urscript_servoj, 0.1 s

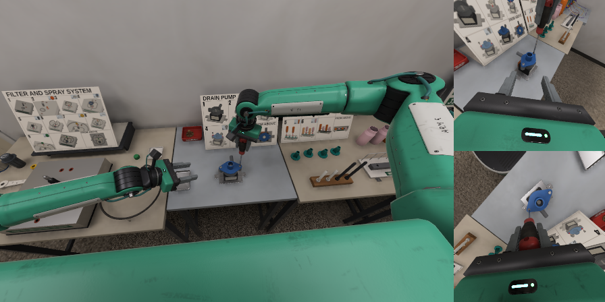R joints 89 33 -103 106 -95 77 -76, 543 -111 1097, 1 0 -100, 50 86 1, 33. L joints 53 62 -89 127 -140 17 20, 461 103 1070, 38 -78 -50, -89 -45 2, 55. Torso joints 839. Base. Head -5 53. Camera 129 -6 1622, 60 -6 -80, -9 -100 0
servoj([1.5566, 0.5775, -1.7969, 1.8505, -1.6585, 1.3428, -1.3283]) # right
rq_move(179) # right
servoj([0.9277, 1.0747, -1.5526, 2.2163, -2.4507, 0.2936, 0.3459]) # left
rq_move(127) # left
set_torso([0.839])
set_base([0.000, 0.000, 0.0000])
set_head([-0.0941, 0.9198])

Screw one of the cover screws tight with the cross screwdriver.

servoj([1.5429, 0.5874, -1.7886, 1.8567, -1.6721, 1.3427, -0.8486]) # right
rq_move(255) # right
servoj([0.9276, 1.0739, -1.5529, 2.2151, -2.4505, 0.2933, 0.3457]) # left
set_base([0.000, 0.000, -0.0003])
set_head([-0.0967, 0.9180])
